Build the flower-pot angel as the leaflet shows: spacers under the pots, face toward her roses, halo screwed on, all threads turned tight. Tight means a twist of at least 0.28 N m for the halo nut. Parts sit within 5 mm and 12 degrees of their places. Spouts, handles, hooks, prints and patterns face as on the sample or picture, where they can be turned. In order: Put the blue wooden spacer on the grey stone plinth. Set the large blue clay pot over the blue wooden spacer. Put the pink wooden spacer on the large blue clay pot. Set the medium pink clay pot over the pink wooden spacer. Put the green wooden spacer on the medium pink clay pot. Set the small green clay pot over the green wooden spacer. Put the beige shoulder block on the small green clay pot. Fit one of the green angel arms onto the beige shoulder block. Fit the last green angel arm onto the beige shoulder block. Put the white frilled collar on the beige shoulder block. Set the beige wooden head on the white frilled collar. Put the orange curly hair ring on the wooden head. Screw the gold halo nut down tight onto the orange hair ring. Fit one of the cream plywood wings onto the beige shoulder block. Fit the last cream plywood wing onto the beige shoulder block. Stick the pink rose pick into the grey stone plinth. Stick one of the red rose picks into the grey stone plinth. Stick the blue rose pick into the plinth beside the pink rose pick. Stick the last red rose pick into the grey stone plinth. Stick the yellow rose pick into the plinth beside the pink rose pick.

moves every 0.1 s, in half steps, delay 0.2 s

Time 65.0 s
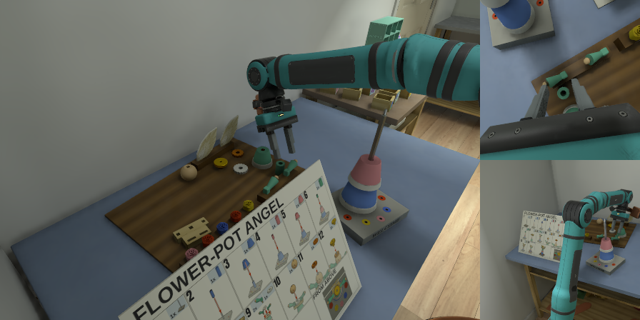C535 R537629437526588460416500445043

R500500502
hold
hold
hold
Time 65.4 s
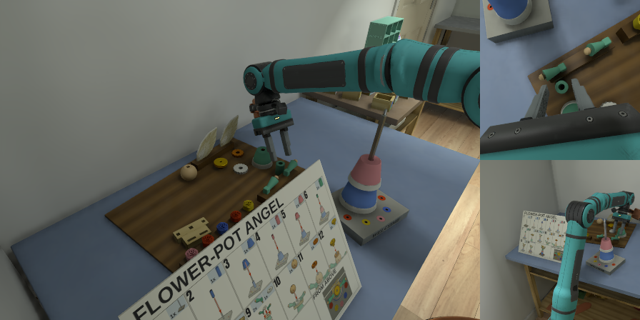C535 R536631439527587459417500445043

hold
R500498498
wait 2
R500512498
R500526500
R500538500
R500540500
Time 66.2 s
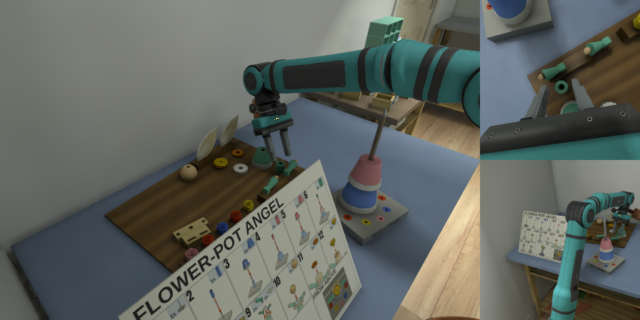C535 R536634439527588460417500445043

R500536498
R500528498
R500516498
hold
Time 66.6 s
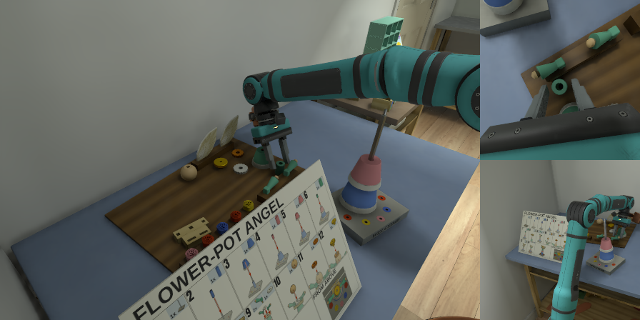C535 R535640439527587459417500445043

hold
hold
R502498499500500500494
hold
R500498498500500500494
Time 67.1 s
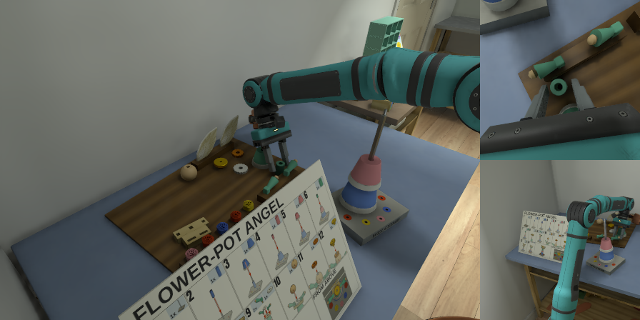C535 R535641439527587460417500445043

hold
R500496500500500500494
hold
R502496499500500500494
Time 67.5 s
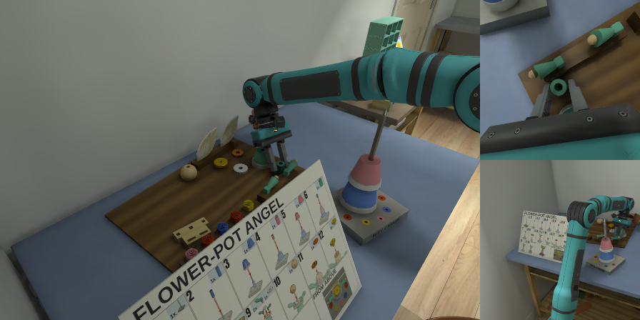C535 R535641439527587459417500445026

R502498499
R500498498500500500494
hold
hold
hold
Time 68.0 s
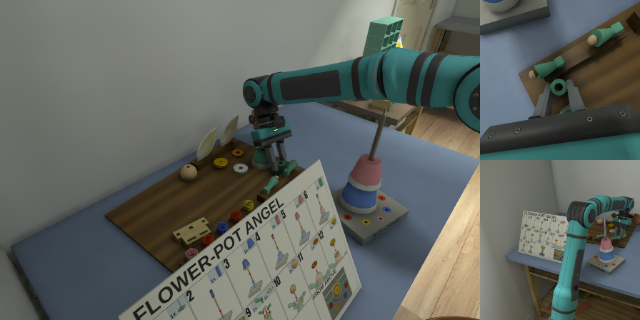C535 R535641439527587459417500445026

R502480499
R500460498500502500500
R499434498502506500500
R495418495500512500500
